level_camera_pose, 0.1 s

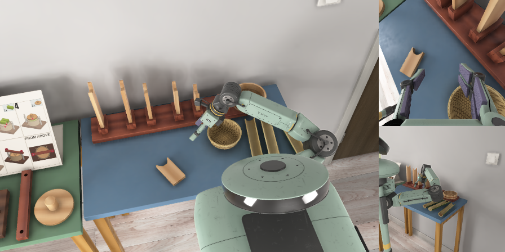R -25 1225 931, -50 86 1, 38 21 90, 75. Base. Camera 1341, -4 79 61, 100 5 0
R494806483450586501538521590075 B500500500

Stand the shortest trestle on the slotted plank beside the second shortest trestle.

R485810474467594499551519584075
